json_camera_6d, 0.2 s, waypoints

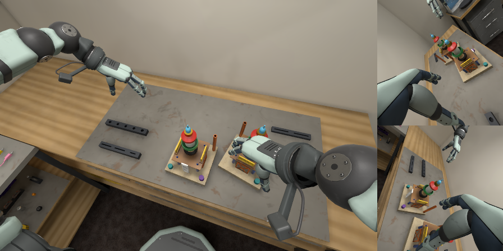R 129 91 378, 7 55 83, -52 -69 50, 81, tips 12 -10 103, 20 89 104, 6 90 105, -8 34 56. L -192 -103 558, 7 55 83, -100 -2 10, 81, tips 12 11 103, 20 -89 104, 5 -89 105, -8 -34 56. Base. Camera 675, -7 -55 -83
{"right": {"position": [0.129, 0.091, 0.378], "rotation": [-0.852, 0.468, -0.234, -0.518, -0.691, 0.504], "gripper": 0.081, "thumb": [0.012, -0.010, 0.103], "index": [0.020, 0.089, 0.104], "middle": [0.006, 0.090, 0.105], "ring": [-0.008, 0.034, 0.056]}, "left": {"position": [-0.192, -0.103, 0.558], "rotation": [-0.069, 0.832, -0.551, -0.995, -0.018, 0.098], "gripper": 0.081, "thumb": [0.012, 0.011, 0.103], "index": [0.020, -0.089, 0.104], "middle": [0.005, -0.089, 0.105], "ring": [-0.008, -0.034, 0.056]}, "base": [0.000, 0.000, 0.000]}

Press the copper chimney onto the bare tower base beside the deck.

{"done": true}
